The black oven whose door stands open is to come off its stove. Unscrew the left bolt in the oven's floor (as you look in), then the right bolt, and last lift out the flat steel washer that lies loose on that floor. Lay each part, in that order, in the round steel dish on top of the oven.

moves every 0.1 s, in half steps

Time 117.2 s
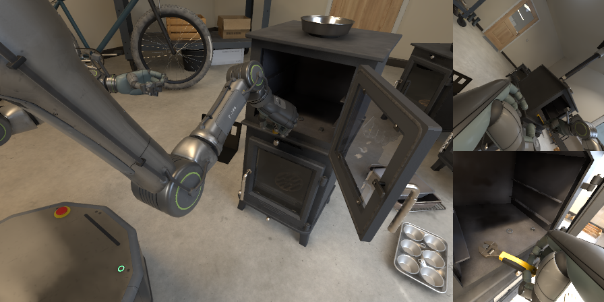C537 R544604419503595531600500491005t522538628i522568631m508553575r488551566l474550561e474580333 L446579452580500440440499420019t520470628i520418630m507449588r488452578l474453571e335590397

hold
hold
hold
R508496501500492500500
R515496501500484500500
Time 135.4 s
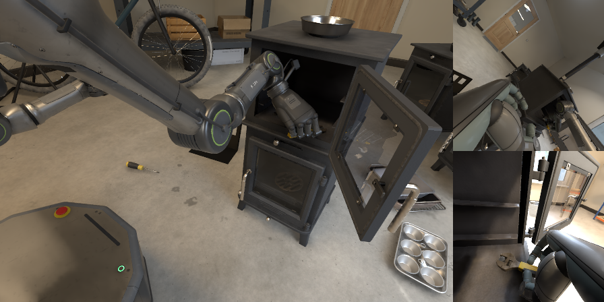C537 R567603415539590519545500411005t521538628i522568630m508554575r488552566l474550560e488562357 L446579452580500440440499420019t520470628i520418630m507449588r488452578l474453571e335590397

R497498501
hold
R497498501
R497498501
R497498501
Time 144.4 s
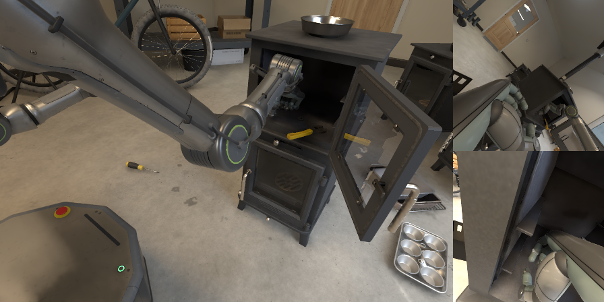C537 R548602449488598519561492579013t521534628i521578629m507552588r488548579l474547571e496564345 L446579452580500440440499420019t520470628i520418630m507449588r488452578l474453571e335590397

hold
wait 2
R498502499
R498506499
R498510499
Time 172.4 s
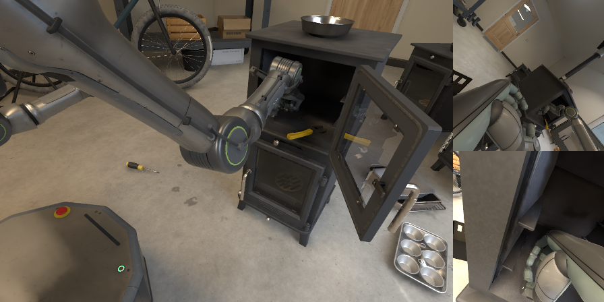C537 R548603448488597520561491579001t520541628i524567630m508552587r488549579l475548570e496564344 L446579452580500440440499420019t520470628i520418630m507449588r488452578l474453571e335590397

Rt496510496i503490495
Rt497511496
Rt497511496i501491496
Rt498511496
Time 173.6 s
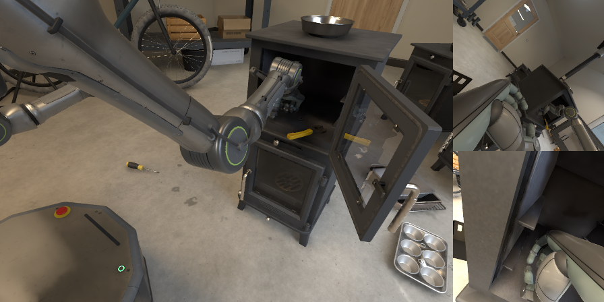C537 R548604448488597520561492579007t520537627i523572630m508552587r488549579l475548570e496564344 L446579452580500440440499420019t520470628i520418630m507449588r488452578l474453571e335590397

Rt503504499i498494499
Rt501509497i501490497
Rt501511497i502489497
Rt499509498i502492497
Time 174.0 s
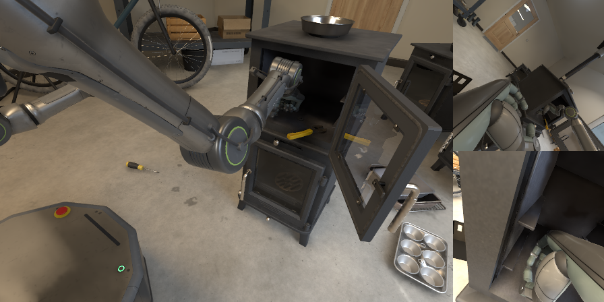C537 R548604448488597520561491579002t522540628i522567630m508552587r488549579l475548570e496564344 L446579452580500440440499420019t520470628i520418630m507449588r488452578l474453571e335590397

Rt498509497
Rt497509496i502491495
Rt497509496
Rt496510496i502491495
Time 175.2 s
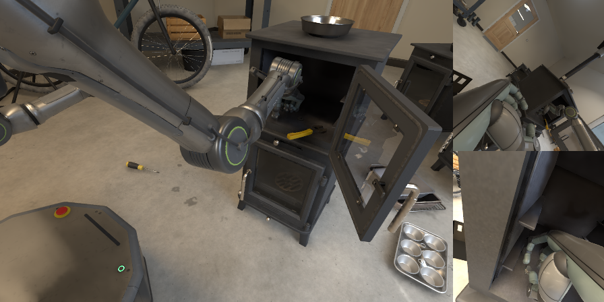C537 R548604448488597520561492579001t509541627i533567629m508552587r488549579l475548570e496564344 L446579452580500440440499420019t520470628i520418630m507449588r488452578l474453571e335590397

Rt508495500i493506500
Rt511496500i489505500
Rt509499500i492502500
Rt505502499i496496499
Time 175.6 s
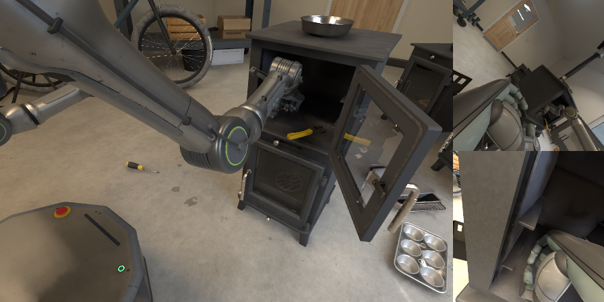C537 R548604448488597520561492579007t521537627i522572629m508552587r488549579l475548570e496564344 L446579452580500440440499420019t520470628i520418630m507449588r488452578l474453571e335590397

Rt502508498i500491498
Rt501511497i502489497
Rt499509498i502491497
Rt498509497
Rt497509497
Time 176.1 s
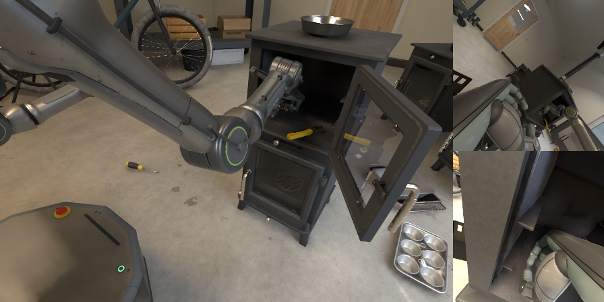C537 R548603448488597520561491579002t521541628i523568630m508552587r488549579l475548570e496564344 L446579452580500440440499420019t520470628i520418630m507449588r488452578l474453571e335590397

Ri502491496
Rt497510496
Rt497510496i503490495
Rt497511496
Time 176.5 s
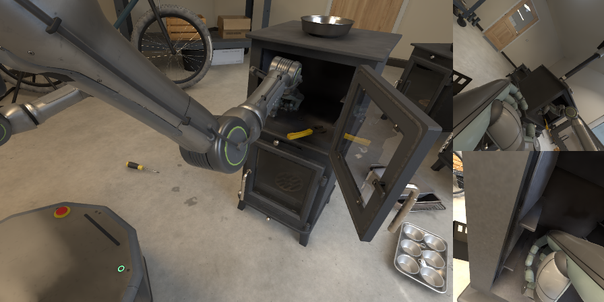C537 R547603448488597520561491579000t518541628i527565630m508552587r488549579l475548570e496564344 L446579452580500440440499420019t520470628i520418630m507449588r488452578l474453571e335590397

Ri501491496
Rt498511497i499492496
Rt494502500i502500500
Rt493499500i505505501
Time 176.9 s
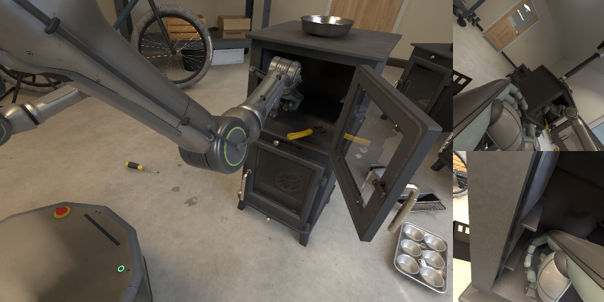C537 R547603448488597520561491579000t512543628i529562629m508552587r488549579l475548570e495565344 L446579452580500440440499420019t520470628i520418630m507449588r488452578l474453571e335590397

Rt494497500i505507501
Rt500495500i501506500
Rt506495500i495506500
Rt510496500i490505500
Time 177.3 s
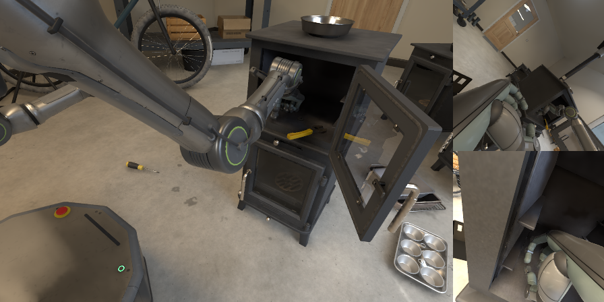C537 R548604448488597519561492579005t513538627i529571630m508552587r488549579l475548570e496564344 L446579452580500440440499420019t520470628i520418630m507449588r488452578l474453571e335590397

Rt510498500i490503500
Rt506501500i494498500
Rt503506498i499493498
Rt501510497i501489497
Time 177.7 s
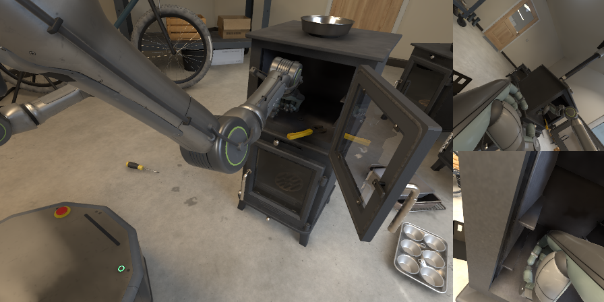C537 R548604448488597520561492579002t521540627i522568629m508552587r488549579l475548570e496564344 L446579452580500440440499420019t520470628i520418630m507449588r488452578l474453571e335590397

Rt499509497i502490496
hold
Ri502491496
Rt498509497i502491496
Rt497509497i503491496
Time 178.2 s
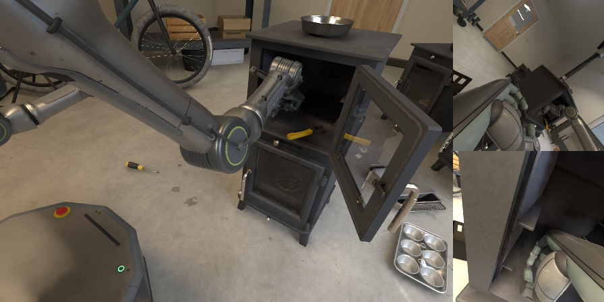C537 R548603448488597520561491579002t520541628i523568630m508552587r488549579l475548570e496564344 L446579452580500440440499420019t520470628i520418630m507449588r488452578l474453571e335590397

Rt496510497i503490496
Rt497511496
Rt498511497i501491496
Rt498511496
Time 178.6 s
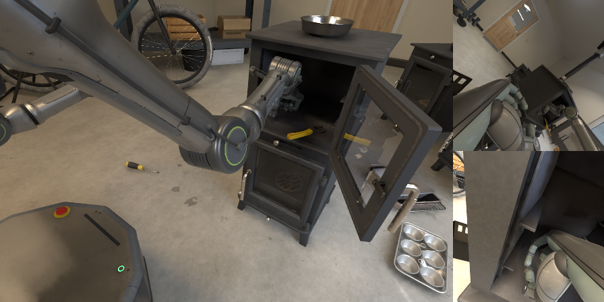C537 R547603448488597520561491579000t516542628i528564630m508552587r488549579l475548570e496564344 L446579452580500440440499420019t520470628i520418630m507449588r488452578l474453571e335590397

Rt499509497i499493496
Rt498505498i501499498
Rt494500499i504505500
Rt493498500i505507501
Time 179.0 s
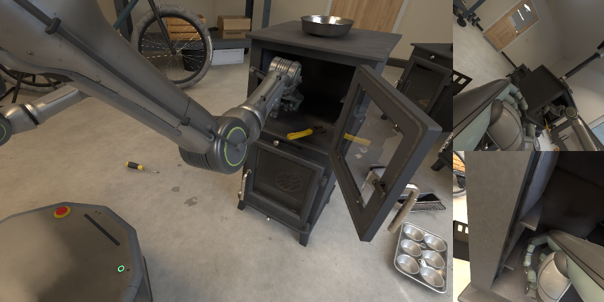C537 R548604448488597519561491579000t511543627i531564629m508552587r488549579l475548570e495565344 L446579452580500440440499420019t520470628i520418630m507449588r488452578l474453571e335590397

Rt496496500i502507501
Rt504495501i497506501
Rt508495500i492505500
Rt510497500i491503500
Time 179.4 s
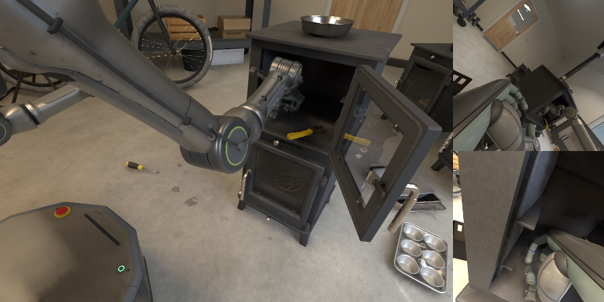C537 R548604448488597520561492579006t515538627i527572630m508552587r488549579l475548570e496564344 L446579452580500440440499420019t520470628i520418630m507449588r488452578l474453571e335590397

Rt499501500i501500500
Rt502500500i499502500m500500501r500499500
Rt503500500i496503500m499499501l500499501
hold
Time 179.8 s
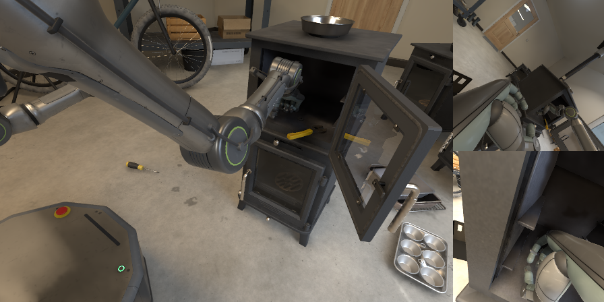C537 R548604448488597520561492579008t519538628i523574630m507552588r488548579l475547571e496564344 L446579452580500440440499420019t520470628i520418630m507449588r488452578l474453571e335590397

R498498499501510498500i497501500
R496498499503524497500
R494498498504538495500
R495498496505544493500
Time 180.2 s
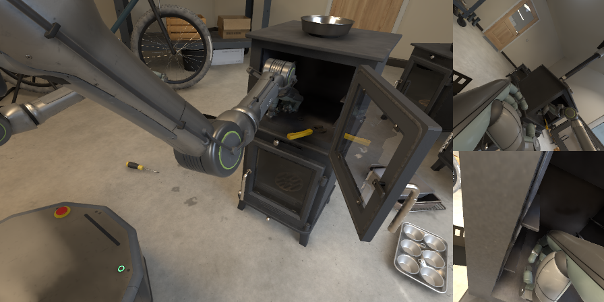C537 R548604448492597522570490570008t520537628i521575630m507552588r488548579l475547571e493566344 L446579452580500440440499420019t520470628i520418630m507449588r488452578l474453571e335590397

R497496497505548493500
R497496497505548491500
R497496497505538493500
hold
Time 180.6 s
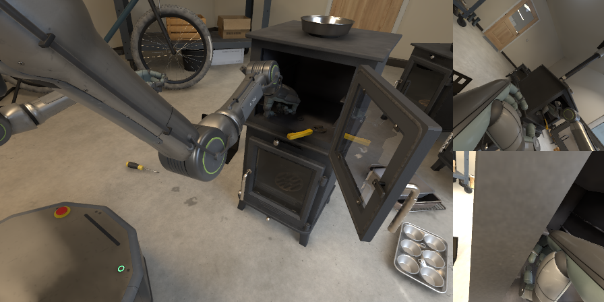C537 R548604448501597526585485551008t521537628i521575630m507552588r488548579l475547571e485570346 L446579452580500440440499420019t520470628i520418630m507449588r488452578l474453571e335590397

hold
hold
hold
Ri500499500
Rt500504500i500496500
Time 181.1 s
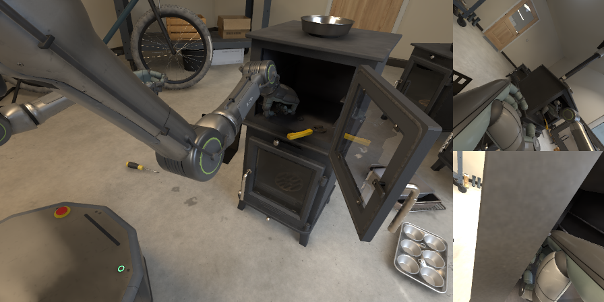C537 R548604448503597526586485549008t521537628i521574630m507552588r488548579l475547571e484571346 L446579452580500440440499420019t520470628i520418630m507449588r488452578l474453571e335590397

Ri500495500
Ri500495500
Rt500502501i501495500
R500498500500502500500t500502501i501495500
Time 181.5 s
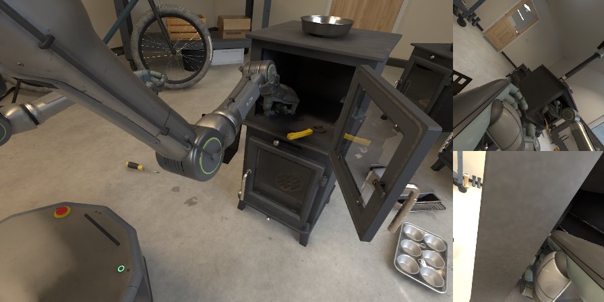C537 R548603448503597526586485549001t521541628i522569630m507551588r488548579l475547571e484571346 L446579452580500440440499420019t520470628i520418630m507449588r488452578l474453571e335590397

Rt500503500i500499499
Rt500503497i500496497r500500499l500500499
R498500499500500500500t501503497m500500498r500500498l500500498
Rt501504497i501494498r500500497
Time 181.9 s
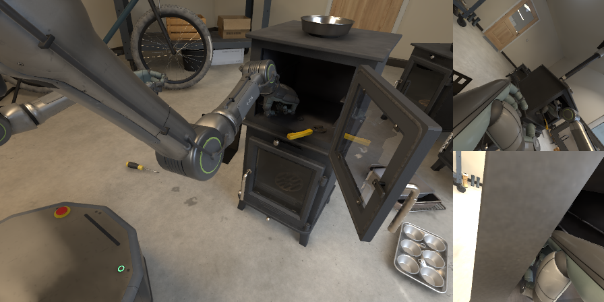C537 R548604448503597526586485549001t520541628i522568629m507551587r488548577l474547570e484571346 L446579452580500440440499420019t520470628i520418630m507449588r488452578l474453571e335590397

Rt501505498m500500497l501500498
Rt501506498i501494498r500500498l501500498
Rt501507497i501493497m500500498r500501498
hold
Rt501508496i501492496m500501498r500501498l500501499
hold
Rt501509496i502491496l500500499
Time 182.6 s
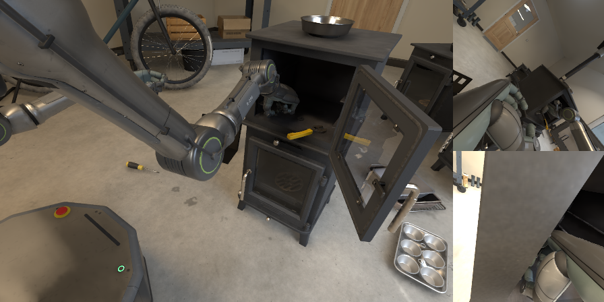C537 R548603448503597526586485549001t520541628i522568630m507552583r488549573l475548567e484570346 L446579452580500440440499420019t520470628i520418630m507449588r488452578l474453571e335590397

hold
Rt501511495i502490495m500500499r500500499l500500499
hold
Rt502512494i502489494m500500498
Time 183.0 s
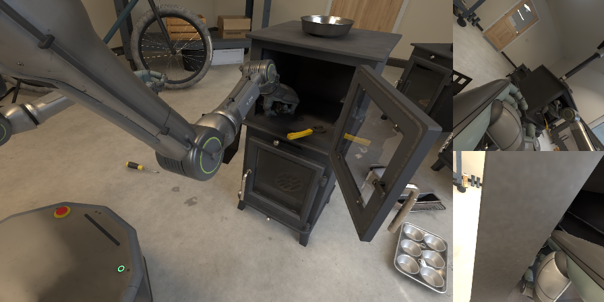C537 R548603448503597526586485549001t520542628i522568630m507552582r488549572l474548566e484571346 L446579452580500440440499420019t520470628i520418630m507449588r488452578l474453571e335590397

hold
Rt503513493i502488493r500500499l501500499
hold
Rt503514493i502486493m500500499r500501499
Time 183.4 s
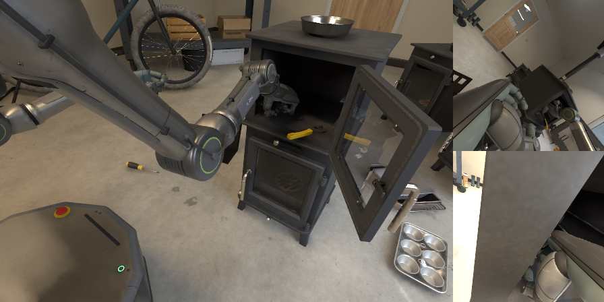C537 R548603448503597526586485549001t520542628i522568630m507552580r488549572l475548565e484571346 L446579452580500440440499420019t520470628i520418630m507449588r488452578l474453571e335590397

hold
hold
R499500502500484500500t503515491i500485491m500500499r499500499l500501499
R499500502500468500500
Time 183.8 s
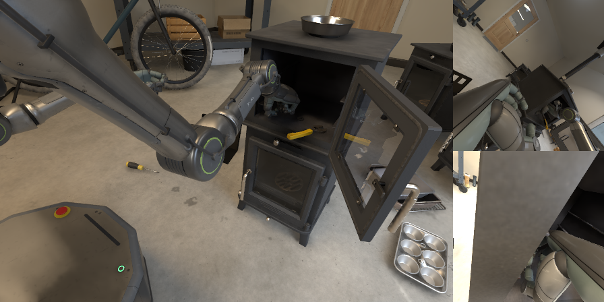C537 R548603448502597526584485552000t520543628i527566630m507552579r488549571l475548564e484570346 L446579452580500440440499420019t520470628i520418630m507449588r488452578l474453571e335590397

R499500502500456500500t504516491i499485490r500500498
R499498504500454500500
R501498503500466500500t505517491i498484490m500500499r500501499l500500499
Rt507518490i502483489
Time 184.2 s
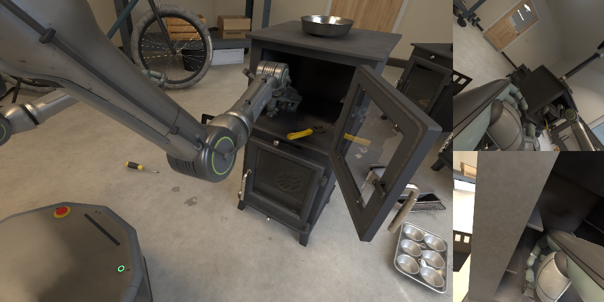C537 R548603448496597525571485569000t518542628i522567630m507552578r488550570l474549563e490569343 L446579452580500441441499420019t520470628i520418630m507449588r488452578l474453571e334590397

R501500498502492501500
Rt507520489i504482489m500500499r500500499l501500499
hold
Rt506521488i504481488
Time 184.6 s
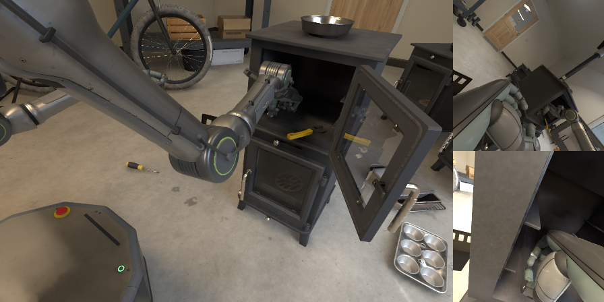C537 R548603448495597525569485570000t520542628i522567631m507552577r488550569l475549562e491568343 L446579452580500440440499420019t520470628i520418630m507449588r488452578l474453571e335590397

R500500500500492500500
R503500499501480498500t506522487i505480487m500501499r500501499l500501499
R502502501500468500500
R502502501500462500500t505523486i504479486
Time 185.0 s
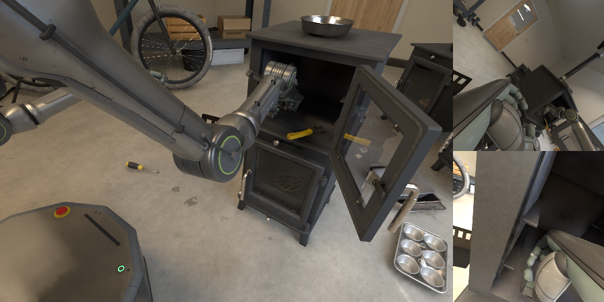C537 R548603448493597525561485578001t521541628i522567630m507553576r488551568l474549562e493567342 L446579452580500440440499420019t520470628i520418630m507449588r488452578l474453571e335590397

R502502501500458500500
R503502499500458500500t505525485i505479485m500500499r499500499
R502502501502464501500
hold
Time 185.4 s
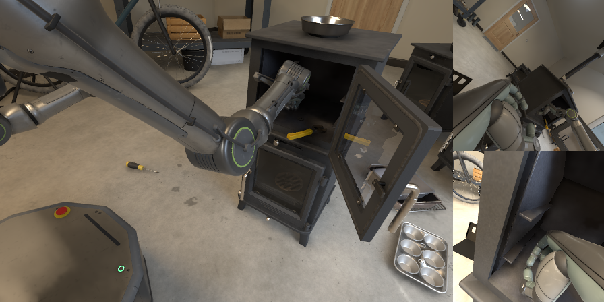C537 R548603448488597523543485589001t521541628i522567630m507553576r488551567l474550561e499563342 L446579452580500440440499420019t520470628i520418630m507449588r488452578l474453571e335590397

R503502499
hold
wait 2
R498498499
hold
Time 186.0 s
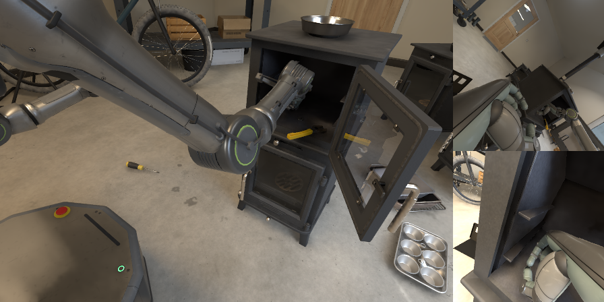C537 R548603448487596523541484590001t522541628i522567630m507553575r488551567l474550561e500562342 L446579452580500440440499420019t520470628i520418630m507449588r488452578l474453571e335590397

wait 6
Rt504524485m500500499r500501499l500500499
Rt501512494i502489494
Rt500499500i500499500m500500501r500499500l500500501
Ri500501500m500500501r500499501l500500501
Rt500499500
Rt500498500i500502500
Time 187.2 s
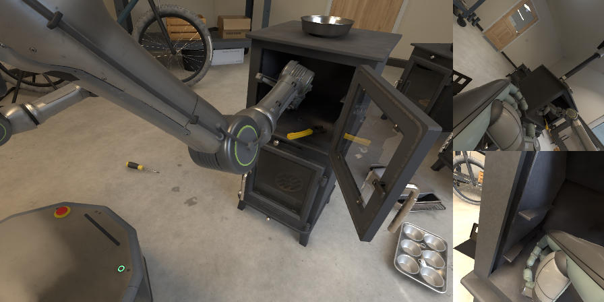C537 R548603448487596523541485590002t522541628i522568630m507553576r488550568l473550562e500563342 L446579452580500440440499420019t520470628i520418630m507449588r488452578l474453571e335590397

Ri500502500l501500500
R498496499t500495500i499506500m500500501r500500501l501500501
Rt500497500i499506500m500499506r500500504l501498503
Rt499499500m500500507r500499504l500499503
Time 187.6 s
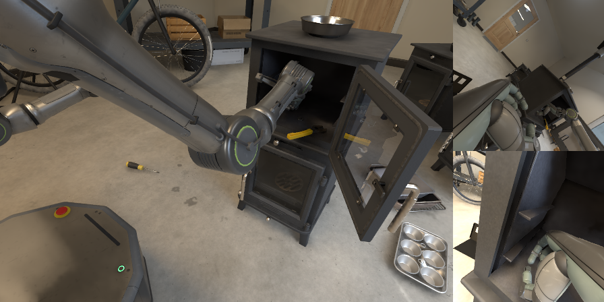C537 R548603448487596523541484590009t521537628i521574630m507553579r488550570l474548564e500563342 L446579452580500440440499420019t520470628i520418630m507449588r488452578l474453571e335590397

Ri500501499m500500507r501496505l501497504
Rm500499506r500497505l501498504
hold
Rm500500504r500500502l501500502
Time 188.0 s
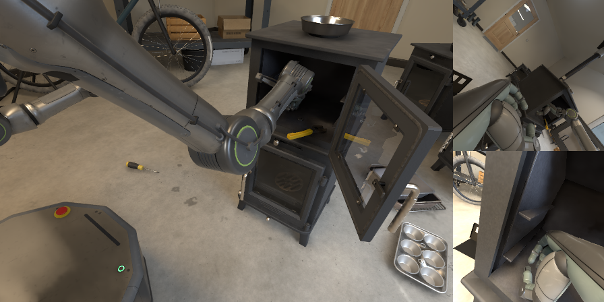C537 R548603448487596523541484590008t521537628i521575629m508552587r488547576l475546568e500563342 L446579452580500440440499420019t520470628i520418630m507449588r488452578l474453571e335590397

Rm500500502r500500502l501500502
hold
Rr500501502l500500502
R500498500500502500500
R502502501496514500500r500501501
R502504501493526502500
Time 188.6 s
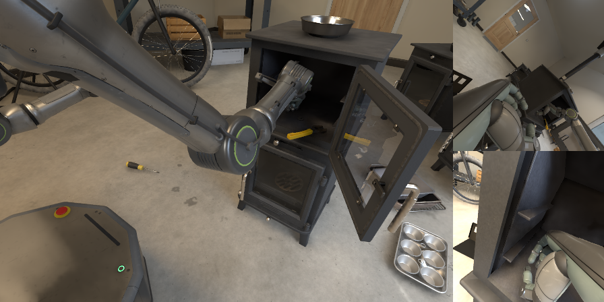C537 R548603448487597522544485589008t521537628i521575629m508552588r488548578l475546571e500563342 L446579452580500440440499420019t520470628i520418630m507449588r488452578l474453571e335590397

R502504501490536505500
R501502498490536505500
R500500500492528503500
hold
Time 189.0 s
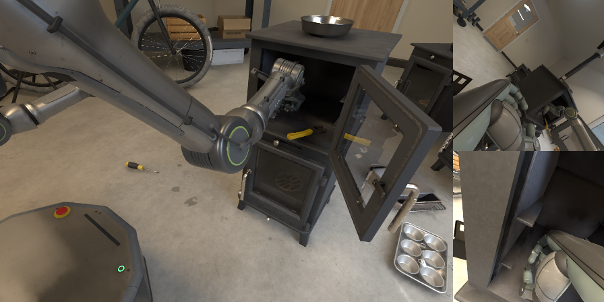C537 R548604448488597520560491580008t520537628i521575629m508552588r488548578l475546571e497564344 L446579452580500440440499420019t520470628i520418630m507449588r488452578l474453571e335590397

hold
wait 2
R498498499
R496496499
R494494500
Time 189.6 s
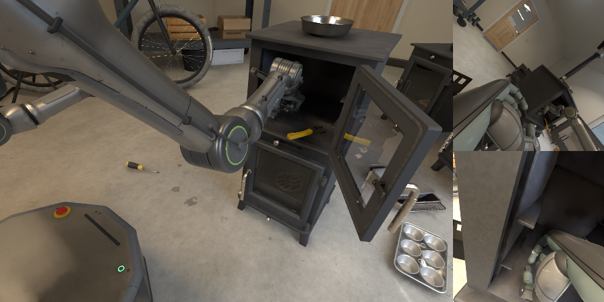C537 R548604448489597519561492579008t520537628i521575629m508552588r488548578l475546571e496564344 L446579452580500440440499420019t520470628i520418630m507449588r488452578l474453571e335590397

hold
hold
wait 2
Rt500503500i500497500
Rt500504500i500495500
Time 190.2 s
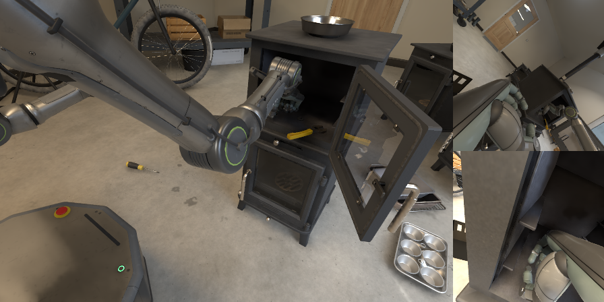C537 R548604448489597519561491579007t520538628i521574629m508551588r488548578l475546571e496564344 L446579452580500440440499420019t520470628i520418630m507449588r488452578l474453571e335590397

Rt500504500
Rt500503500i500495500
Rt500498500i500495500
Ri500495500
